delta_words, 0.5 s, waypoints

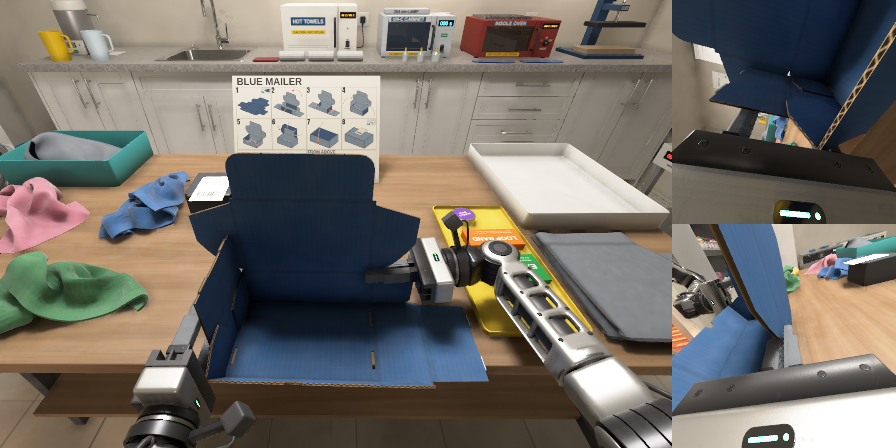R 61 394 391, -99 10 -2, -2 0 100, 3. L -182 384 280, -1 1 100, 2 100 -1, 62. Base. Camera 1271, 0 59 80, 100 0 0

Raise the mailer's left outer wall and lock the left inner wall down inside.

R left 3 down 2 near 3 ccw 3 close 3 L right 17 up 2 away 37 tipleft 25 close 4 B500500500
